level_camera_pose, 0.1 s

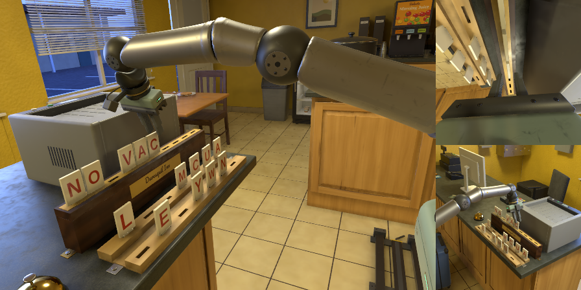R -190 233 773, 12 91 39, -89 -7 45, 24. Base. Camera 405, -2 35 94, 100 7 0
R453558443512591539411493545024 B500500500

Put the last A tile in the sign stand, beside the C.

R458554449513591539411493545024
